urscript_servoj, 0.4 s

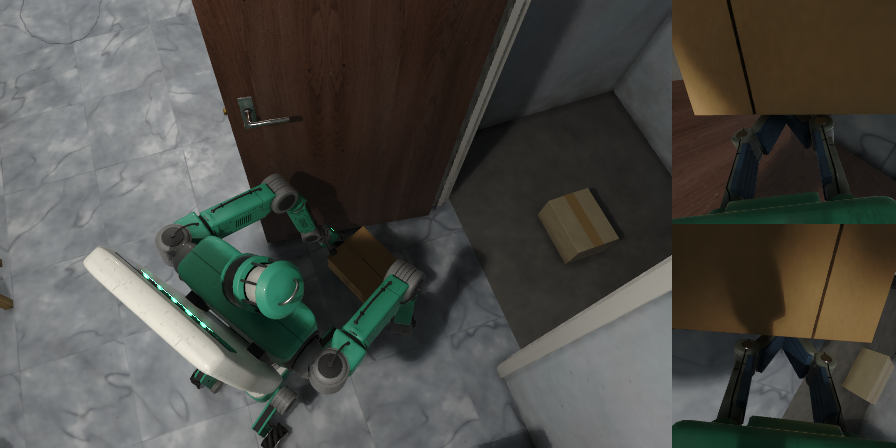R joints 83 -1 -9 92 -29 51 -56, 478 -282 284, 55 28 -79, 83 -12 54, 0. L joints 82 -13 6 74 -25 28 -68, 531 53 283, 46 -42 -79, -83 11 -54, 0. Torso joints 12. Base. Camera -141 -446 2311, 32 26 -91, 62 -78 0
servoj([1.4497, -0.0091, -0.1563, 1.6085, -0.5118, 0.8831, -0.9854]) # right
rq_move(255) # right
servoj([1.4279, -0.2321, 0.1020, 1.2969, -0.4422, 0.4872, -1.1804]) # left
rq_move(255) # left
set_torso([0.012])
set_base([0.000, 0.000, 0.0000])

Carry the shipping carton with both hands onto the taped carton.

servoj([1.4492, -0.0169, -0.1408, 1.6014, -0.5266, 0.8883, -0.9801]) # right
servoj([1.4216, -0.2383, 0.1203, 1.2886, -0.4593, 0.4904, -1.1763]) # left
set_base([0.119, -0.030, -0.1226])
